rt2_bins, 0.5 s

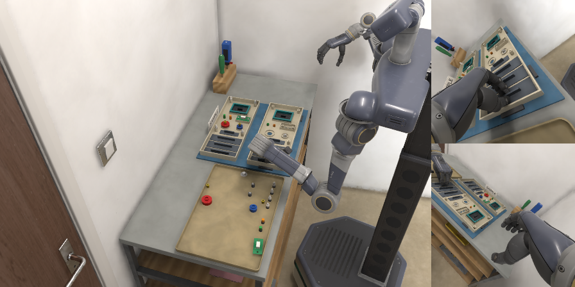R 353 -386 231, 11 22 -97, 84 50 21, 66, tips 14 6 125, 21 87 126, 4 87 125, -12 88 122, -28 89 109. L 412 135 29, 4 -9 -100, -26 96 -9, 2, tips 15 -38 124, 24 -55 126, 6 -56 125, -10 -43 56, -22 -42 51. Base. Camera -84 1281 1228, 41 -63 -66, -86 -51 -5

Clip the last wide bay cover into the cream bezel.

0 128 128 128 128 128 128 79 128 128 128 128 128 128 128 128 128 128 128 128 128 128 128 128 128 128 128 128 128 220 128 133 128 128 124 128 128 125 128 128 130 133 128 130 133 128 128 128
